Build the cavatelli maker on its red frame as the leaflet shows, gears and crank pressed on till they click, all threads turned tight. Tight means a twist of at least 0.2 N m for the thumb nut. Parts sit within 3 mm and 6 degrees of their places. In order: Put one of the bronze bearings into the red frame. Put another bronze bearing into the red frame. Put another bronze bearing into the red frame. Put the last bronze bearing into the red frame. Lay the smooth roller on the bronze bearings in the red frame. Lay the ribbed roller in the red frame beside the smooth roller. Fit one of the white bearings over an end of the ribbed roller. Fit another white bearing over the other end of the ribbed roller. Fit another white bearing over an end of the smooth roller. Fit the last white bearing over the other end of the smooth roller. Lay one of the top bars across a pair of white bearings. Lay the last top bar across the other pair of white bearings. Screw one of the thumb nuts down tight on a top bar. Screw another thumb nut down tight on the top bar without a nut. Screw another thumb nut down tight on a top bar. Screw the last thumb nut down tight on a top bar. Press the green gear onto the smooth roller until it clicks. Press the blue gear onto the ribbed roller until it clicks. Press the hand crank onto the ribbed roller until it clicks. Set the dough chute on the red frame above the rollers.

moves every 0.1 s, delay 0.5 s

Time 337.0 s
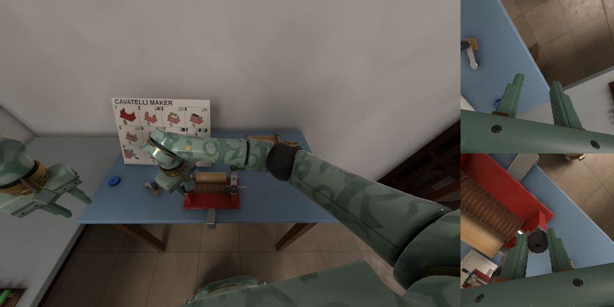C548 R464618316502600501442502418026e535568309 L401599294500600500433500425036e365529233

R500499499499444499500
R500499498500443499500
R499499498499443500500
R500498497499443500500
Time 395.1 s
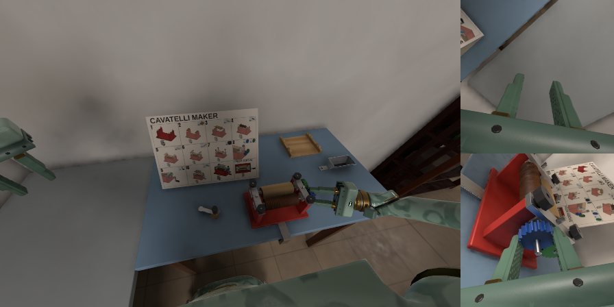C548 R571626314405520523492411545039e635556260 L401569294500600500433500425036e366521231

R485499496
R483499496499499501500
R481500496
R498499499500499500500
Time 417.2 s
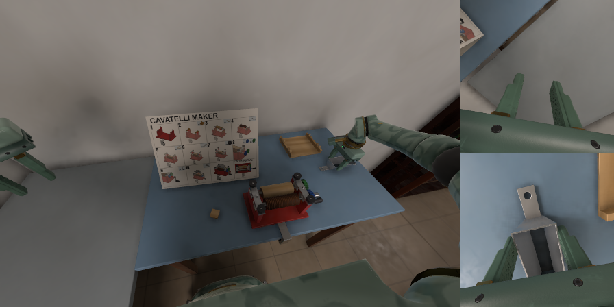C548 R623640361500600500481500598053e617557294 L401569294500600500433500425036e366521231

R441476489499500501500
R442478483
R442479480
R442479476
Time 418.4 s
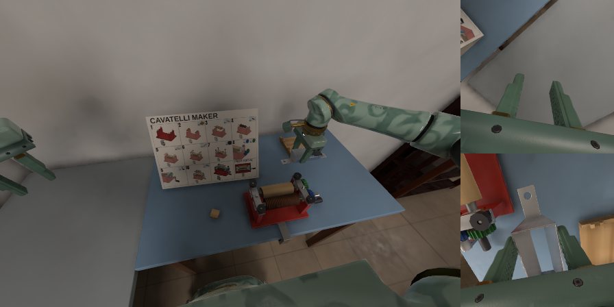C548 R566611348500600501481500598053e617547296 L401569294500600500433500425036e366521231

R467496459
R480506470
R491514481
R498511491
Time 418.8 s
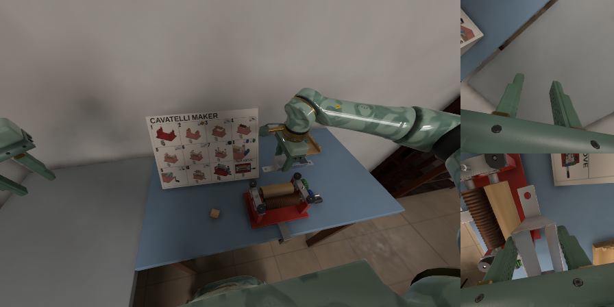C548 R544604333500600501482499598053e612546301 L401569294500600500433500425036e366521231

R500504497499500500500
hold
hold
hold
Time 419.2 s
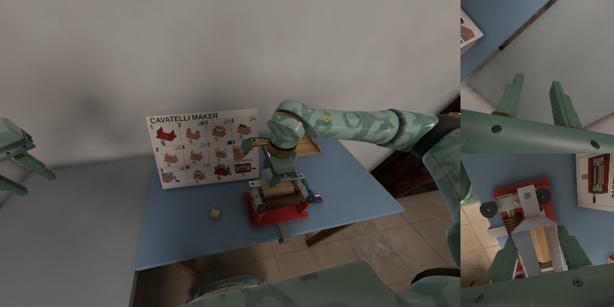C548 R533604318500600501482499598053e605548306 L401569295500600500433500425036e366521231

R502500498
R504500497
R504500496501500500500
R504500496
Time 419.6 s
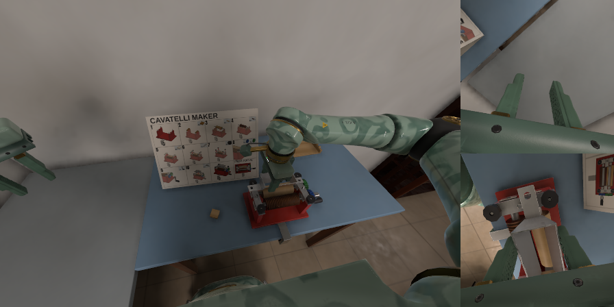C548 R532606317500600500482500598053e605550306 L401569294500600500433500425036e366521231

R505500496501499499500
R505500496
R504500496
R504500496
R505500496
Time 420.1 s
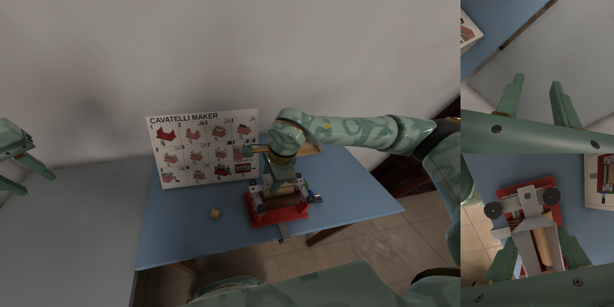C548 R534606316500600500482500598053e606550305 L401569294500600500433500425036e366521231

R505501496501500500500
R503503497
R501504498
R500505499
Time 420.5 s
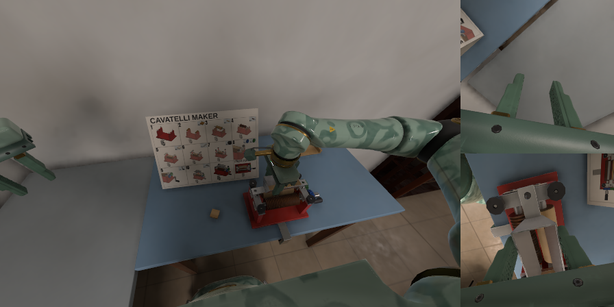C548 R535607314500600501481499598053e608550304 L401569294500600500433500425036e366521231

R500505500
R500505500
R500505500
R500505500
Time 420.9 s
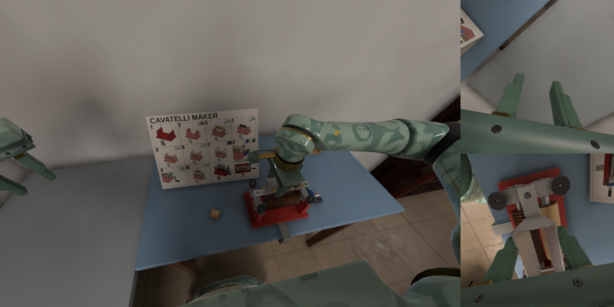C548 R537607313500600502481498598053e609550303 L401569295500600500433500425036e366521231

R500505500
R500506499
R500506499
R500505499
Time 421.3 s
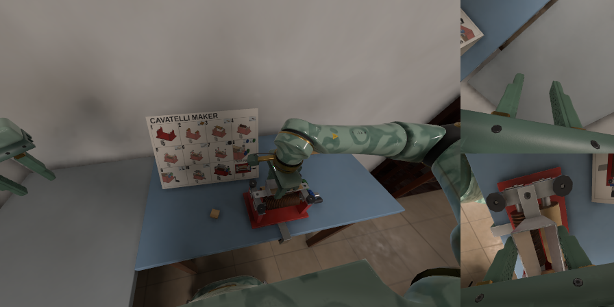C548 R537610313500600502481498598053e609551303 L401569294500600500433500425036e366521231

hold
hold
R501500500500500500510
R501500500500500500508
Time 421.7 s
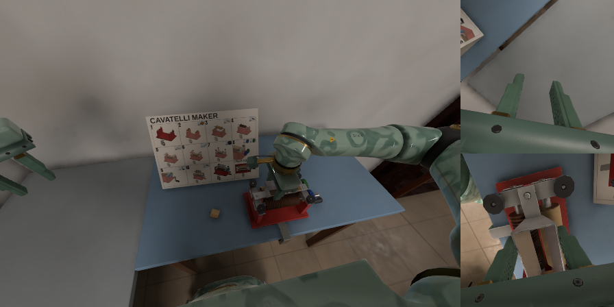C548 R537612313500600502481498598053e609552302 L401569294500600500433500425036e366521231

hold
hold
R500499499
R500489499
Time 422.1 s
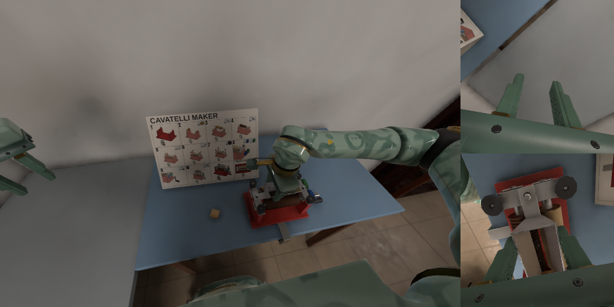C548 R537614313500600502481498598053e609553302 L401569294500600500433500425036e366521231

R501478500500501500500
R509473507499505500500
R519474514499510500500
R524481519499512501500
R525489519499511501500
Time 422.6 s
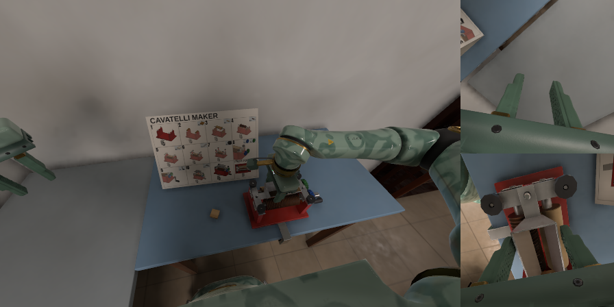C548 R537614313500600502481498598061e609553302 L401569294500600500433500425036e366521231

R521494516499508500500
R516495513499506500500
R509497508
R504499502
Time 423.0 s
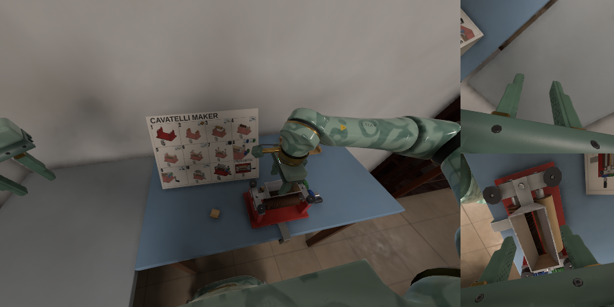C548 R541604316500600501488499599061e613548301 L401569295500600500433500425036e366521231

hold
hold
hold
hold
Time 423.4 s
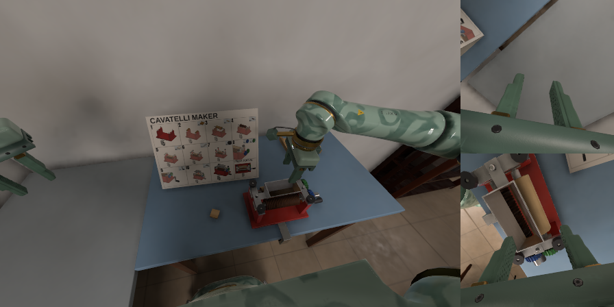C548 R550600323499600500501500600061e618545296 L401569294500600500433500425036e366521231

hold
hold
hold
hold
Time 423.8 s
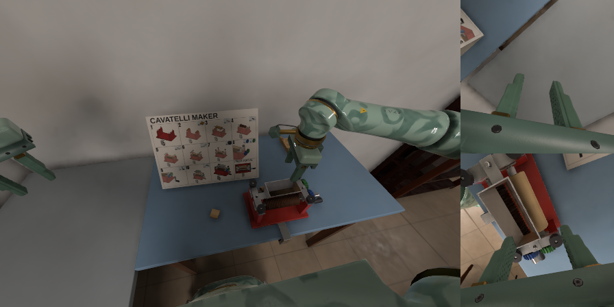C548 R551600324500600499502501600061e618545295 L401569294500600500433500425036e366521231

hold
hold
hold
hold
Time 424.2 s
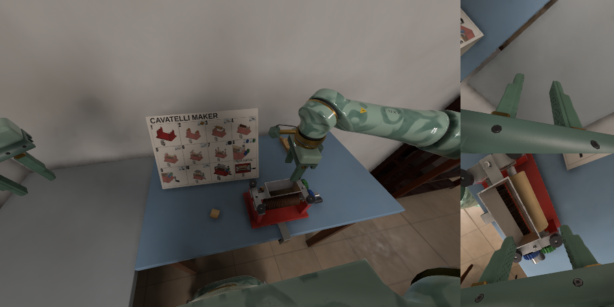C548 R551600324500600500502500600061e618545295 L401569294500600500433500425036e366521231

hold
hold
hold
hold
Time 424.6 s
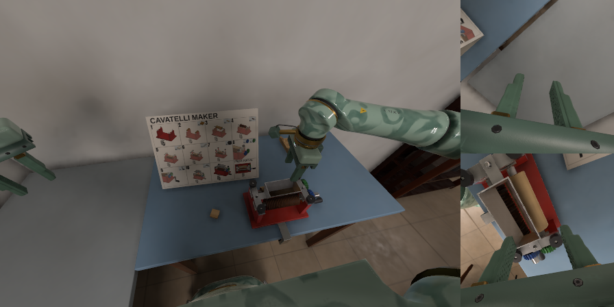C548 R551600324500600500502500600061e618545295 L401569294500600500433500425036e366521231

done
